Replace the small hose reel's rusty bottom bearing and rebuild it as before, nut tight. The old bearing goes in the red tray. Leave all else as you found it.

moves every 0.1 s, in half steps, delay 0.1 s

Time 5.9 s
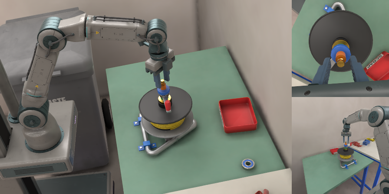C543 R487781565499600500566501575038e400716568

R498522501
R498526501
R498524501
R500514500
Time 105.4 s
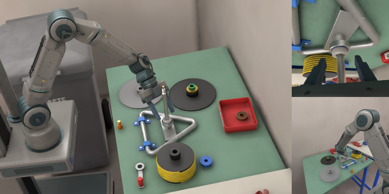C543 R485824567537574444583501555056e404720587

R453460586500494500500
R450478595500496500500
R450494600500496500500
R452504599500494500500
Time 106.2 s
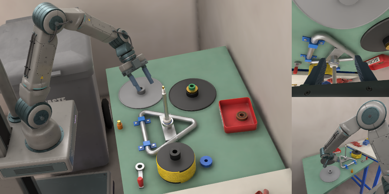C543 R466819607541574447579500562056e391717596

R457538591
R460542582500496500500
R470542560
R480534537
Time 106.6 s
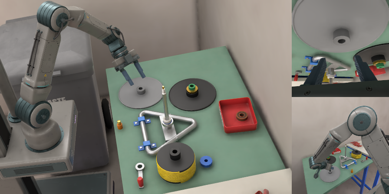C543 R457828626543574448576500565056e392722607

R493518516
hold
hold
hold
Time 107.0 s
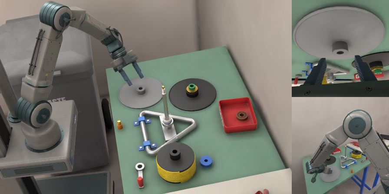C543 R456831629543574448576500565056e393725611

hold
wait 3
R509508488
R517516478
R521528476
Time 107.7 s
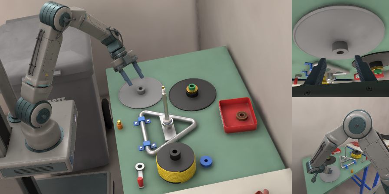C543 R456831628544574448576500565056e394725611

R518536480
R512538486
R507532491
R502518499
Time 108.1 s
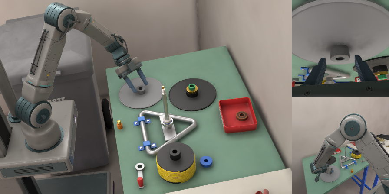C543 R460838624543574448576500564056e397728612

R500506500
hold
R500500500500500500460
R500500500500500500460
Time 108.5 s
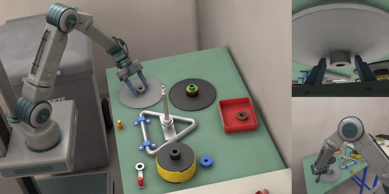C543 R460841624543574448576500565056e398729614

R500500500500500500460
R500500500500500500490
R500496500500500500490
R500480500500500500490
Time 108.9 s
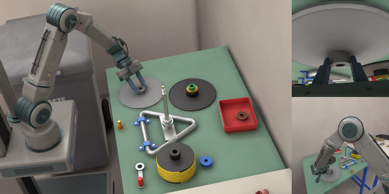C543 R460841624543574448576500565037e398729614

R501456497e491478473
R502428492
R506408487500502500500
R510400478
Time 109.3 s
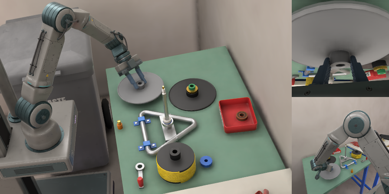C543 R461830623543574448576500565037e396725609

R515400470500504500500
R517402462
R519406458500504500500
R521410453499504498500
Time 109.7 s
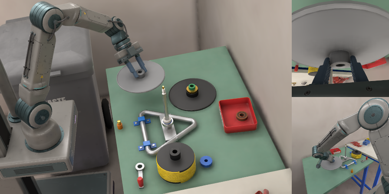C543 R463809616542574448578501563037e389717597

R525412448499504498500
R526414442500504500500
R529418439500504500500
R531424435499506498500
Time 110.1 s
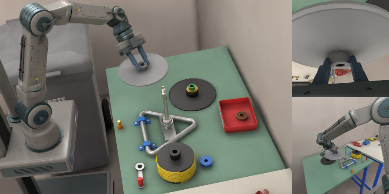C543 R469791604540574447580501560037e383712587

R532430432
R535438426500504500500
R538444419500504500500
R542458414497504499500
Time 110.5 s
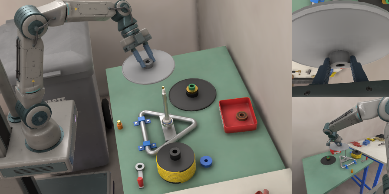C543 R476777589538575445582500558037e380710581

R541474413497504499500
R541498413
R538516419500502500500
R527524440
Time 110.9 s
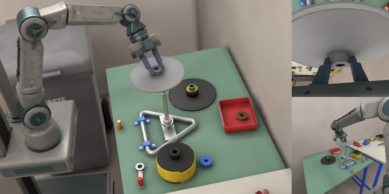C543 R484774570537574444583501556037e381709577

R516524465500502500500
R507514484
hold
hold
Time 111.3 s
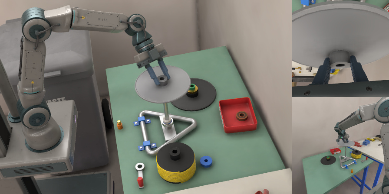C543 R488778563536574444584501555037e385710577

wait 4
R498498501
hold
hold
hold
R500510500
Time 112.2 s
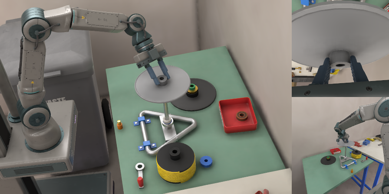C543 R487778563536574444584501555037e385710577

R498522501
R498532501
R498536501
R500540500
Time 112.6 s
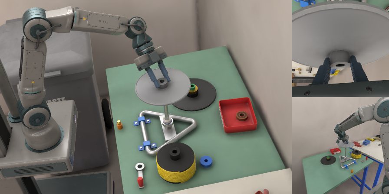C543 R487782564536574444584501555037e386711577

R500542500
R500544500
R498550501
R498570501
